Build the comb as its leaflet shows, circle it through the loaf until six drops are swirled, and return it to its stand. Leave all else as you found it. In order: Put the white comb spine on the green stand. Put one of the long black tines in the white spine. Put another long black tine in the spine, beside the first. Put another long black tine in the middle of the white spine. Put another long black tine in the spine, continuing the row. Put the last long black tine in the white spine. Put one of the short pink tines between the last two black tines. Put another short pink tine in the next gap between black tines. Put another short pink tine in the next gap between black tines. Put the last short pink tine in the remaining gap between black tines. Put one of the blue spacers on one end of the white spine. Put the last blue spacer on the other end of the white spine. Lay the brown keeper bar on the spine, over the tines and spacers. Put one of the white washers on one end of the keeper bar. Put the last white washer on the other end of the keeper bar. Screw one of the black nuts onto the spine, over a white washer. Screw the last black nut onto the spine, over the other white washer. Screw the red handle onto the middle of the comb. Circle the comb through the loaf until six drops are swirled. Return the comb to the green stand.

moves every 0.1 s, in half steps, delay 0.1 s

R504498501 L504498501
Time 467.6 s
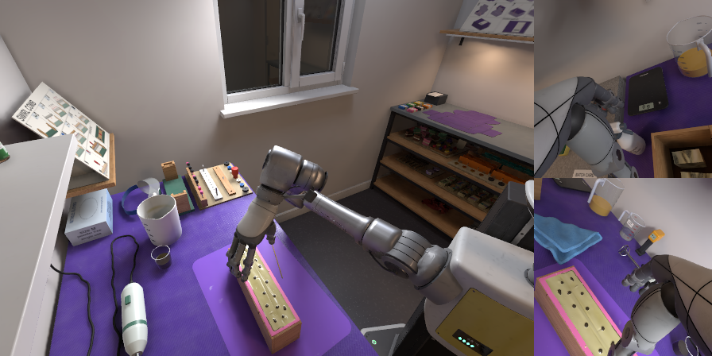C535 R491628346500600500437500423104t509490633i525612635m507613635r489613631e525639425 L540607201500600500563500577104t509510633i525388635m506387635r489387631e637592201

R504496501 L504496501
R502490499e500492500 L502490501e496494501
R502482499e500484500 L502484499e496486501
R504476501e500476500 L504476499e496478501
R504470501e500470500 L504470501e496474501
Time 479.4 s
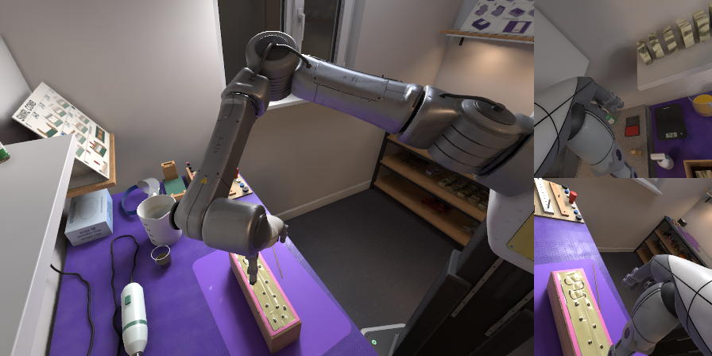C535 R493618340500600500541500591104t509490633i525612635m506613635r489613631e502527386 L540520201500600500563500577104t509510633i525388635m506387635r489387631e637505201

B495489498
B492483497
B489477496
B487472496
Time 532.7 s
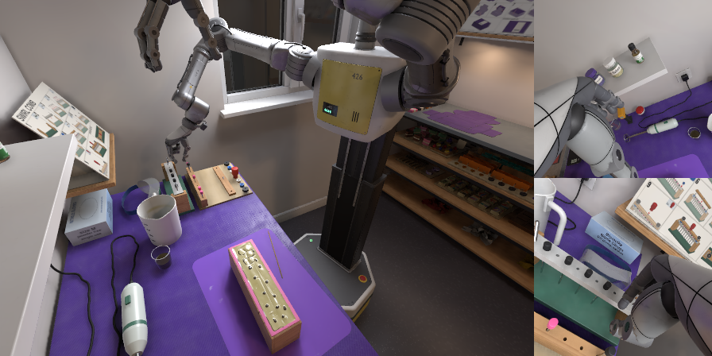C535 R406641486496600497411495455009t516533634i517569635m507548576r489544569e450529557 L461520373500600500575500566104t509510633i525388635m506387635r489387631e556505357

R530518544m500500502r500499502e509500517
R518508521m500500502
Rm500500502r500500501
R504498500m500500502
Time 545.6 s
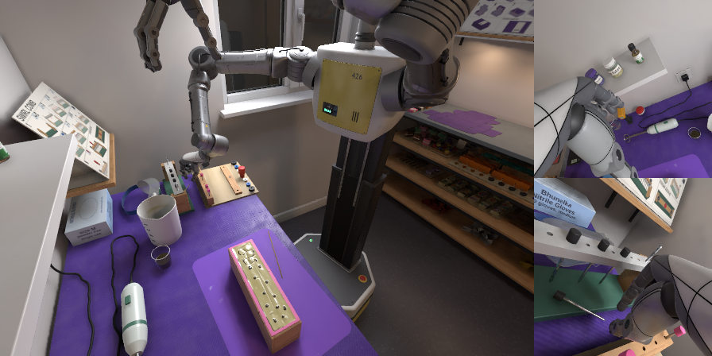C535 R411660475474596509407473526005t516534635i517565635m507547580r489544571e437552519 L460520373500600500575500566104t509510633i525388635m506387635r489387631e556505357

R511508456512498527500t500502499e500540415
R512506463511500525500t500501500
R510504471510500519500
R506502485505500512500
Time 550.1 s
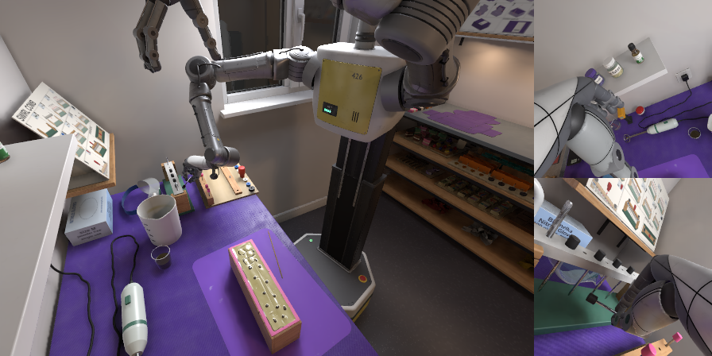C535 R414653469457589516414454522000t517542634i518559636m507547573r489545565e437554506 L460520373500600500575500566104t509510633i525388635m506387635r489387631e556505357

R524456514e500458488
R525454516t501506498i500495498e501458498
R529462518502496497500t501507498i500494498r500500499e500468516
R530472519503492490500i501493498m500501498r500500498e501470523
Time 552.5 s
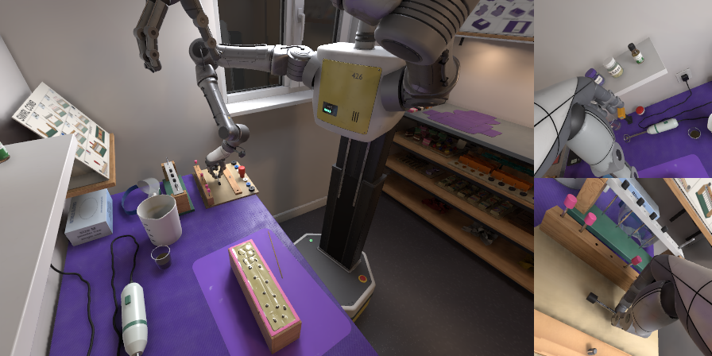C535 R440664485494599516405499470000t517543634i518559636m507547572r489545564e437545526 L460520373500600500575500566104t509510633i525388635m506387635r489387631e556505357

R503506502
Rm500500501r500500501
hold
hold
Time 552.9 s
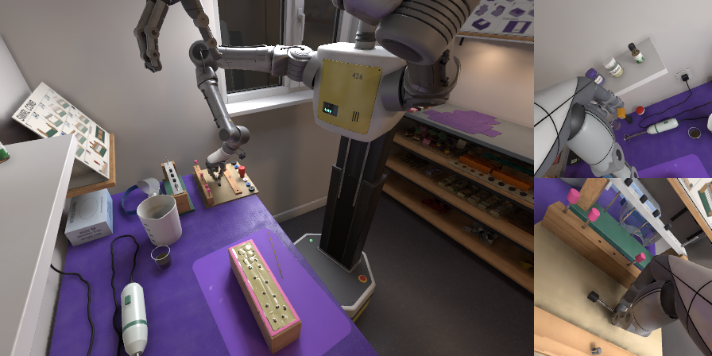C535 R440665485494599516405499470000t517543635i518559636m507547573r489545565e437546526 L460520373500600500575500566104t509510633i525388635m506387635r489387631e556505357

R503498499
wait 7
Rt501503499i500496499
Rt500501500i500499500
Rt500499500i500501500
hold
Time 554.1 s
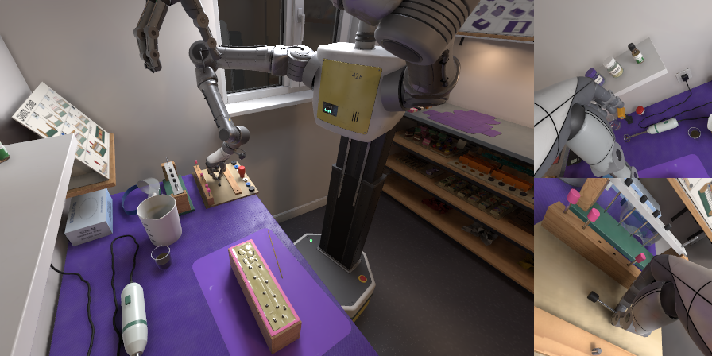C535 R440665485494599516405499470000t517543635i518560636m507547573r489545565e437545526 L460520373500600500575500566104t509510633i525388635m506387635r489387631e556505357

Rt500499500i500501500
Rt500499500i500501500
Rt500496500i500504500
Rt499492499i499508499m500500502r500499502
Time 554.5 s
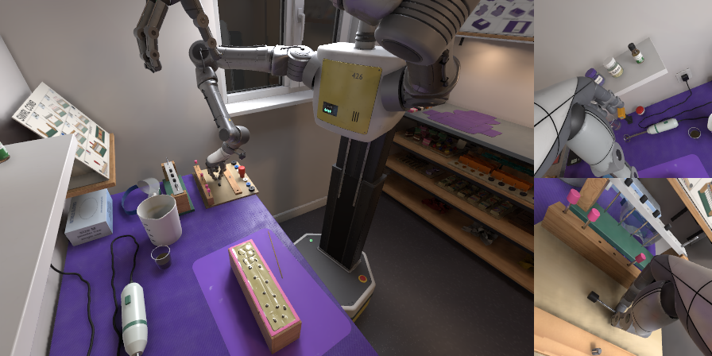C535 R440665485494599516405499470000t517541635i518561636m507547573r489545565e437546526 L460520373500600500575500566104t509510633i525388635m506387635r489387631e556505357

Rt498487499i498512499m500499503r500499504
Rt499492499i499508499m500499504r500499504
Rt499497500i499502500m500499503r500499503
Rm500500502r500500502
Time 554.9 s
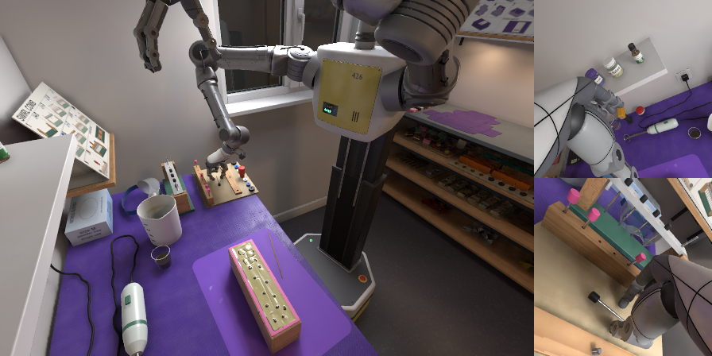C535 R440665485494599516405499470012t515530634i516572635m507546577r489544569e437546526 L460520373500600500575500566104t509510633i525388635m506387635r489387631e556505357

Rm500501502
Rr500500501
R503494499i500499500
R505486496m499500501
R506480494
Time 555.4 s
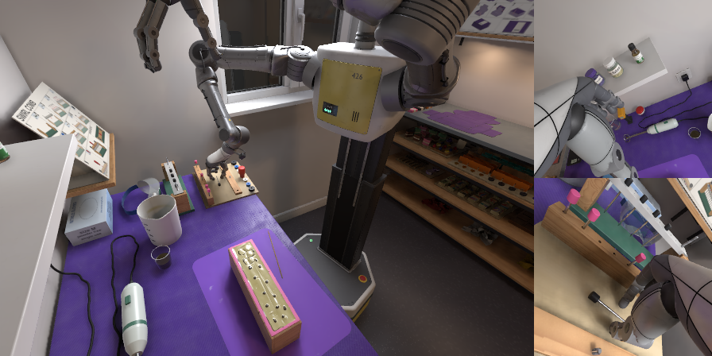C535 R440665485494599516405499470011t515531634i516570635m507547579r489544571e437545526 L460520373500600500575500566104t509510633i525388635m506387635r489387631e556505357

R507476492
R507476492
hold
R504494497
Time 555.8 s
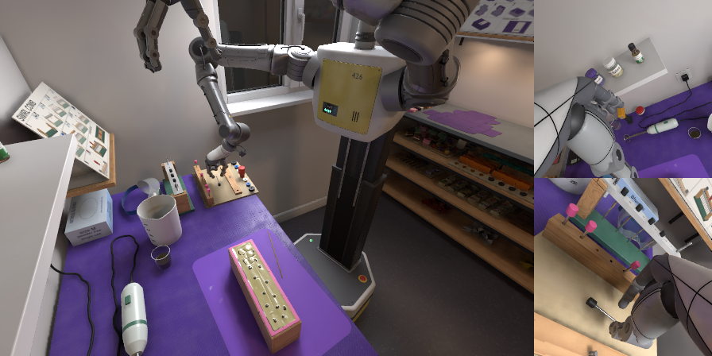C535 R441660483494599516405498470011t515531634i516570635m506547580r489543571e438542526 L460520373500600500575500566104t509510633i525388635m506387635r489387631e556505357

hold
hold
R505498496508498502500
R507498488518498505500
R508498482527500509500
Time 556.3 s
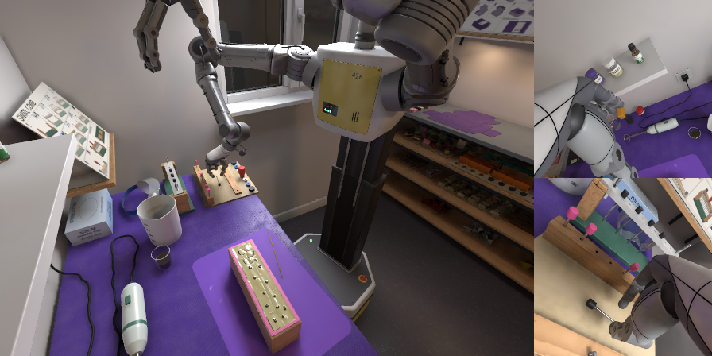C535 R441660483492598520405499470011t515531634i516570635m506547580r489543571e437543521 L460520373500600500575500566104t509510633i525388635m506387635r489387631e556505357

R508500477534500510500
R508502474535498511500
R508502477535498511500
R510502478537500512500
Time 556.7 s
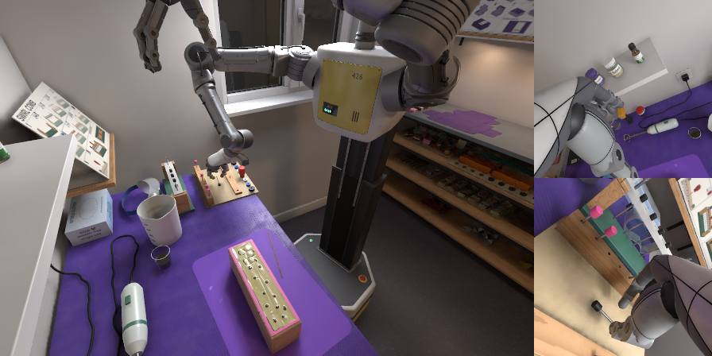C535 R442660479485590542405499469011t515531634i516570635m506547580r489543571e437547502 L460520372500600500575500566104t509510633i525388635m506387635r489387631e556505357

R510504478536500513500
R510506478534498512500
R509506480534498510500
R508506482527500509500
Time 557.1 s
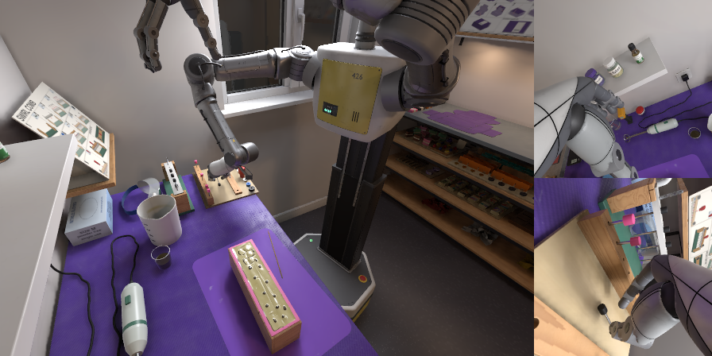C535 R443661475478574563405499468011t515531634i516570635m506547580r489543571e441554484 L460520373500600500575500566104t509510633i525388635m506387635r489387631e556505357

R507504488521500507500
R506500494511500504500
R503498499
hold
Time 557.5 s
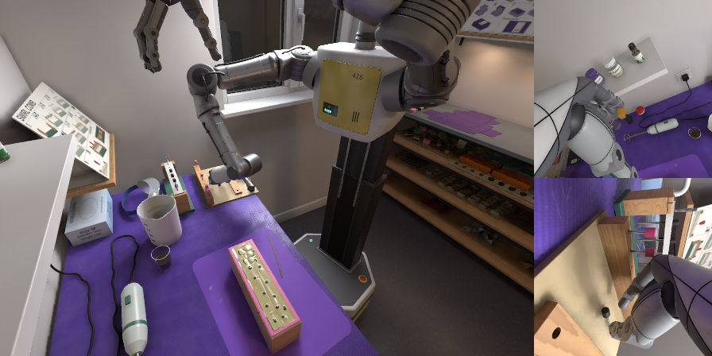C535 R444661473475564573405500468011t515531634i516570635m506547580r489543571e443558478 L460520372500600500575500566104t509510633i525388635m506387635r489387631e556505357

hold
Ri501500500
hold
R502500501
Ri499500500
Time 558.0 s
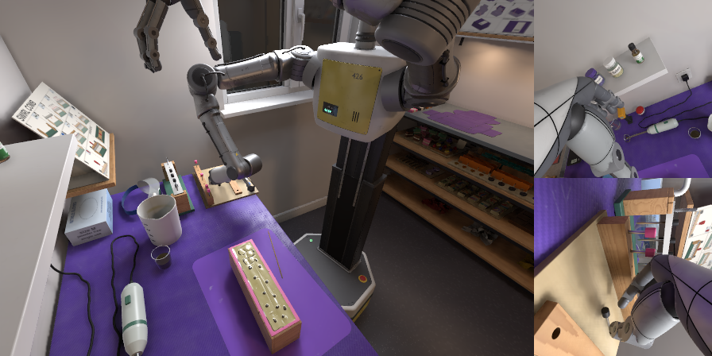C535 R444662473475564572405500468011t515531634i517570635m506547580r489543571e443558478 L460520373500600500575500566104t509510633i525388635m506387635r489387631e556505357

hold
hold
R502510501
R503522502
R503522502
